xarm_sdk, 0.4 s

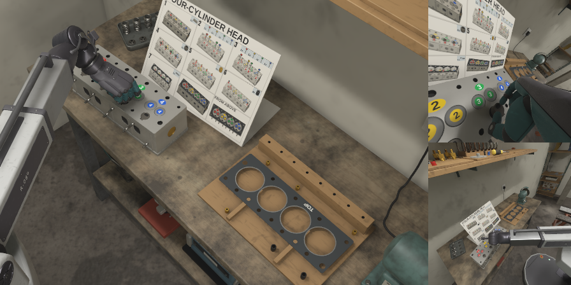R 531 422 124, 1 1 -100, 68 -73 0, 3, tips 18 30 105, 18 63 105, 7 34 77, -9 30 70, -18 31 62. Base. Camera 266 -555 1274, 29 51 -81, 87 -50 0
arm.set_servo_cartesian([531.0, 421.7, 124.0, -179.8, -0.6, 43.2])
arm.set_gripper_position(26)
arm.move_thumb(17.9, 30.4, 104.6)
arm.move_index(18.1, 63.1, 105.1)
arm.move_middle(6.7, 33.5, 76.8)
arm.move_ring(-8.5, 29.6, 69.7)
arm.move_little(-17.7, 31.0, 62.1)
base.move(0.0, 0.0, 0.0)

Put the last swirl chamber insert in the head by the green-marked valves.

arm.set_servo_cartesian([529.8, 420.9, 123.4, -179.9, -0.6, 43.7])
arm.set_gripper_position(0)
arm.move_thumb(17.3, 31.8, 103.3)
arm.move_index(18.7, 58.3, 102.9)
arm.move_middle(6.6, 33.7, 76.9)
arm.move_ring(-8.8, 29.4, 68.7)
arm.move_little(-17.0, 31.4, 63.0)
